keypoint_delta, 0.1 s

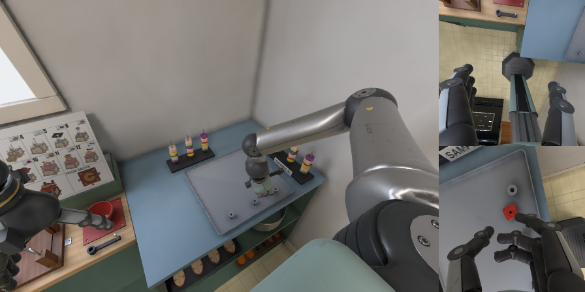R 181 662 462, 26 93 27, 34 17 -92, 8, tips 0 -41 145, 23 14 146, 0 -15 123, -23 -20 110. L -290 363 130, 0 100 0, 85 0 53, 126, tips 0 76 145, 23 -74 147, 0 -74 147, -23 -74 147. Base. Head -32 42. Camera 728, 0 67 74, 100 0 0

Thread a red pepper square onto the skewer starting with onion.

R506508502502501495498499504t500500500i500500500m500500500r500500500 L500500500 B500500500
